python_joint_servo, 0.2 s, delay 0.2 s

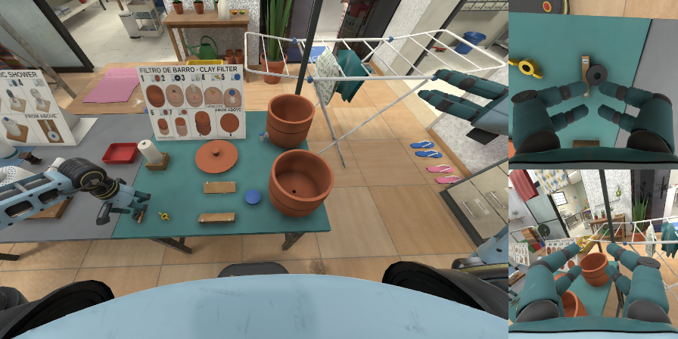R joints -6 33 57 131 93 -72 82, 425 -387 407, 90 43 -7, 40 -88 -26, 36, tips 19 -26 131, 19 26 131, -19 26 131, -19 -26 131. L joints 56 88 -83 115 -104 66 120, 359 395 28, 0 0 -100, -1 100 0, 12, tips 19 14 109, 19 -14 109, -19 -14 109, -19 14 109. Torso joints 686. Base. Camera 122 -4 594, 55 -3 -83, -5 -100 0
right.servo_j([-0.097, 0.569, 0.990, 2.287, 1.630, -1.253, 1.429])
right.gripper.move(0.036)
right.move_thumb(0.019, -0.026, 0.131)
right.move_index(0.019, 0.026, 0.131)
right.move_middle(-0.019, 0.026, 0.131)
right.move_ring(-0.019, -0.026, 0.131)
left.servo_j([0.984, 1.531, -1.451, 2.007, -1.807, 1.158, 2.103])
left.gripper.move(0.012)
left.move_thumb(0.019, 0.014, 0.109)
left.move_index(0.019, -0.014, 0.109)
left.move_middle(-0.019, -0.014, 0.109)
left.move_ring(-0.019, 0.014, 0.109)
torso.move(0.686)
base.move(0.000, 0.000, 0.000)

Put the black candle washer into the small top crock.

right.move_index(0.019, 0.027, 0.132)
right.move_middle(-0.019, 0.027, 0.132)
right.move_ring(-0.019, -0.027, 0.132)
left.servo_j([0.962, 1.589, -1.437, 1.975, -1.617, 1.078, 1.318])
left.gripper.move(0.036)
left.move_thumb(0.019, 0.027, 0.111)
left.move_index(0.019, -0.026, 0.111)
left.move_middle(-0.019, -0.026, 0.111)
left.move_ring(-0.019, 0.026, 0.111)
